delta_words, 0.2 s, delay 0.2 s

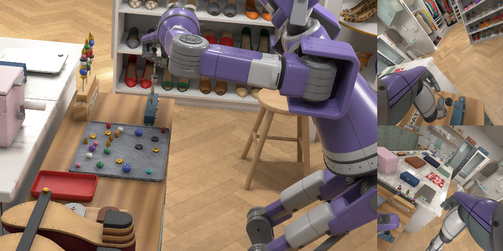R -40 459 1971, 0 100 0, -100 0 7, 96, tips 15 -12 123, 21 106 124, 4 106 125, -13 107 122. L -43 744 1846, -3 100 2, 68 4 -74, 10, tips 17 -29 107, 18 -63 108, 6 -45 65, -10 -42 58. Base. Camera 879, 4 46 89, 100 -9 0

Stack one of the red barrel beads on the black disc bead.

R right 0 L left 52 up 39 near 41 cw 2 tipright 1 open 6t500504500i499494500m500501507r500501506 B500500500
